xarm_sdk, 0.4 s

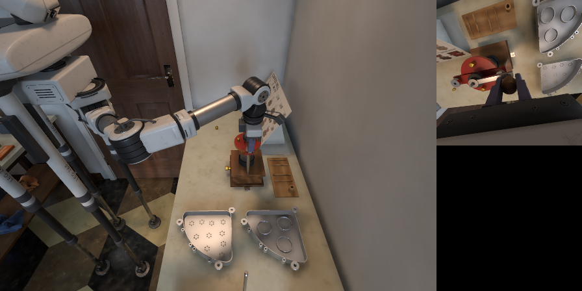R 803 -93 266, -1 8 -100, 0 -100 -8, 26. Base. Camera 720 -667 786, -4 74 -67, 100 1 -5
arm.set_servo_cartesian([803.1, -93.2, 265.9, -175.7, 0.4, -0.2])
arm.set_gripper_position(204)
base.move(0.0, 0.0, 0.0)

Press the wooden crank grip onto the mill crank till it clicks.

arm.set_servo_cartesian([802.8, -92.4, 254.9, -175.6, 0.5, -0.2])
arm.set_gripper_position(1)
base.move(0.1, -0.1, 0.0)
